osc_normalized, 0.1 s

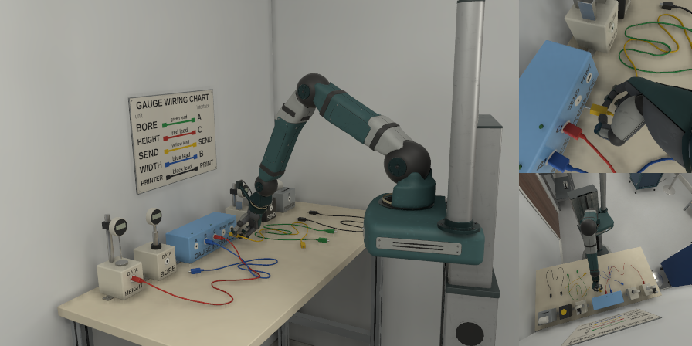R 626 -205 39, 63 38 -68, -15 -79 -59, 4, tips 18 33 107, 22 59 108, 6 46 62. Base. Camera 9 1314 626, 32 -92 -22, -95 -32 -3

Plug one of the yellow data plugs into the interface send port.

[0.000, 0.000, 0.000, 0.000, 0.000, 0.000, 1.00, 0.000, 0.000, 0.000, 0.000, 0.000, 0.000, 0.000, 0.000, 0.000, 0.000, 0.000, 0.000]
